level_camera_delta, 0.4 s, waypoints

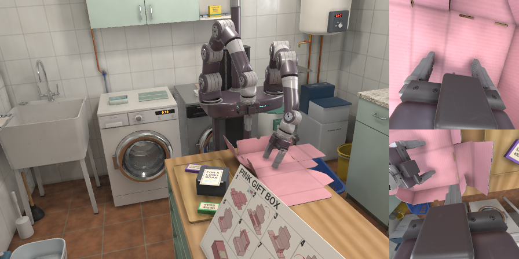R 210 568 1316, 0 100 0, -97 0 -23, 0. L 312 726 1284, -42 90 -10, -23 0 97, 85. Base. Camera 746, -2 39 92, 100 6 0

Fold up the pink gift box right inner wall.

R500500499500500500500 L496504500500500501500 B500500500
